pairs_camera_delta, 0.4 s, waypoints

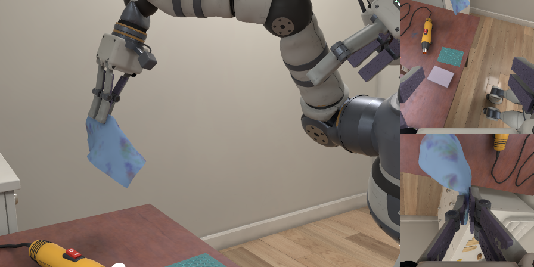R -191 -41 862, -35 93 12, -60 -13 -79, 5. L 177 -76 577, -52 56 64, 66 -20 72, 120. Camera 1130, -1 -98 -20

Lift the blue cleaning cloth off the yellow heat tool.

R: position x=+0 y=+0 z=+0 grip=-5
